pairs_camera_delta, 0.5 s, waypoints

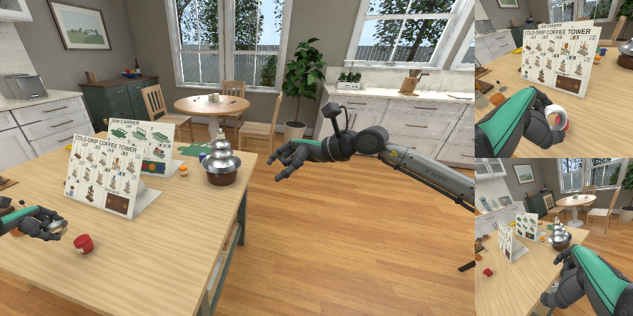R 101 27 507, -73 63 26, -11 -49 87, 42, tips 15 7 124, 15 85 126, 6 44 74, -10 40 66, -21 39 59. L -536 214 566, 43 64 63, 43 47 -77, 26, tips 15 -17 124, 15 -72 125, 6 -45 63, -10 -42 56, -22 -42 51. Base. Camera 618, 1 -87 -49

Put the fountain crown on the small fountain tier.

R: position x=+1 y=+0 z=+1 rotation rx=-0.1 ry=-0.1 rz=+0.1 grip=-1 thumb thumb_x=+0 thumb_y=+0 thumb_z=+0 index index_x=+0 index_y=+1 index_z=+0 middle middle_x=+0 middle_y=+0 middle_z=+0 ring ring_x=+0 ring_y=+0 ring_z=+0 little little_x=+0 little_y=+0 little_z=+0 | L: position x=+1 y=-1 z=+1 rotation rx=-0.1 ry=-0.1 rz=+0.1 grip=-15 thumb thumb_x=+1 thumb_y=-10 thumb_z=-2 index index_x=+1 index_y=+11 index_z=-2 middle middle_x=+0 middle_y=+0 middle_z=+0 ring ring_x=+0 ring_y=+0 ring_z=+0 little little_x=+1 little_y=+1 little_z=+0 | base forward=+19 left=-135 turn_left=+9.2
